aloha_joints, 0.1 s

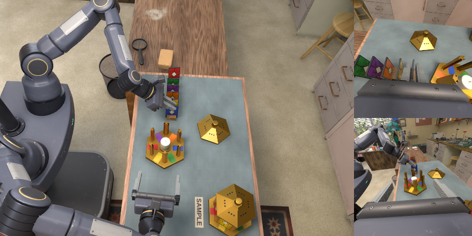R joints 34 45 15 68 41 87 63, 553 -227 215, 8 96 -27, 100 -8 0, 110. L joints 26 57 55 109 56 -60 90, 593 124 100, 73 -1 -68, -1 -100 0, 13. Torso joints 541. Base. Camera 567 -553 1100, 4 53 -85, 100 2 6
[0.454, 0.996, 0.968, 1.905, 0.974, -1.049, 1.579, 0.12, 0.595, 0.786, 0.270, 1.194, 0.720, 1.526, 1.093, 1.00, 0.541, 0.000, 0.000, 0.000]

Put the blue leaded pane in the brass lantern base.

[0.454, 0.999, 0.966, 1.905, 0.971, -1.049, 1.581, 0.00, 0.595, 0.786, 0.270, 1.194, 0.720, 1.526, 1.093, 1.00, 0.541, 0.000, 0.000, 0.000]
